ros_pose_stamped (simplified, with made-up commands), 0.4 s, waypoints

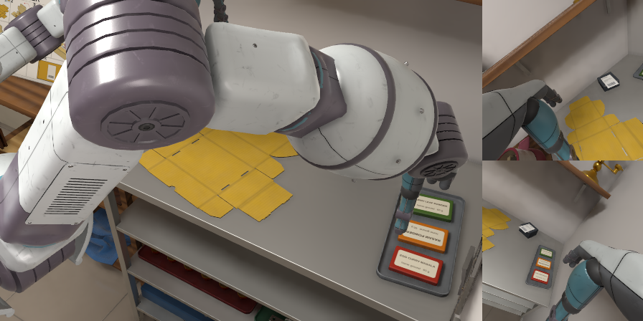R 569 -621 390, 0 0 -100, 100 0 0, 119, tips 21 -14 152, 30 130 154, 6 130 155. L 732 31 442, -1 1 -100, -100 2 1, 119, tips 22 14 152, 30 -130 154, 6 -130 154. Base. Camera -144 -808 1085, 58 48 -66, 63 -78 -2
right_pose: {position: {x: 0.5690, y: -0.6207, z: 0.3900}, orientation: {x: 0.707, y: 0.707, z: 0.000, w: 0.000}}
right_gripper: {position: 0.1190}
right_thumb: {thumb_x: 0.0213, thumb_y: -0.0136, thumb_z: 0.1519}
right_index: {index_x: 0.0299, index_y: 0.1296, index_z: 0.1536}
right_middle: {middle_x: 0.0057, middle_y: 0.1303, middle_z: 0.1545}
left_pose: {position: {x: 0.7315, y: 0.0308, z: 0.4420}, orientation: {x: 0.699, y: -0.715, z: -0.007, w: 0.002}}
left_gripper: {position: 0.1190}
left_thumb: {thumb_x: 0.0215, thumb_y: 0.0136, thumb_z: 0.1519}
left_index: {index_x: 0.0299, index_y: -0.1296, index_z: 0.1536}
left_middle: {middle_x: 0.0058, middle_y: -0.1302, middle_z: 0.1545}
base: {forward: 0.0000, left: 0.0000, turn_left: 0.000}

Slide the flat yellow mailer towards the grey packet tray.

right_pose: {position: {x: 0.5689, y: -0.6203, z: 0.3909}, orientation: {x: 0.707, y: 0.707, z: 0.000, w: 0.001}}
right_thumb: {thumb_x: 0.0212, thumb_y: -0.0135, thumb_z: 0.1519}
right_index: {index_x: 0.0300, index_y: 0.1295, index_z: 0.1536}
right_middle: {middle_x: 0.0057, middle_y: 0.1302, middle_z: 0.1545}
left_pose: {position: {x: 0.7256, y: 0.0523, z: 0.2926}, orientation: {x: 0.524, y: -0.846, z: -0.074, w: 0.061}}
base: {forward: 0.0000, left: -0.0001, turn_left: 0.000}
